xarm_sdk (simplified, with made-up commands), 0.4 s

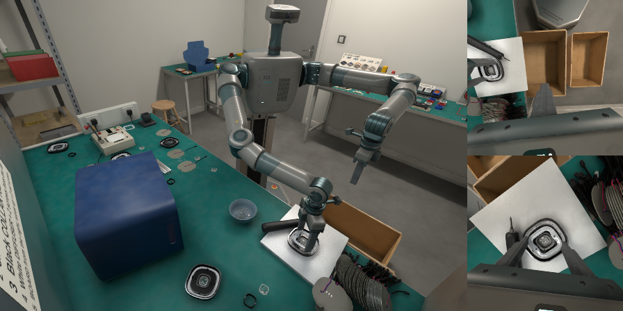R 752 -78 46, 0 0 -100, 98 -19 0, 87. L 650 165 215, 0 0 -100, -58 82 -1, 0. Base. Camera 1222 -497 825, -80 20 -57, 23 97 2
right.set_servo_cartesian([752.3, -77.8, 45.6, 179.7, 0.0, 79.3])
right.set_gripper_position(577)
left.set_servo_cartesian([650.3, 165.2, 214.6, -179.7, 0.0, -144.7])
left.set_gripper_position(0)
base.move(0.0, 0.0, 0.0)

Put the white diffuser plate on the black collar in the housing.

right.set_servo_cartesian([752.4, -77.1, 41.1, 179.7, 0.0, 79.3])
right.set_gripper_position(558)
left.set_servo_cartesian([650.3, 165.3, 214.5, -179.7, 0.0, -144.7])
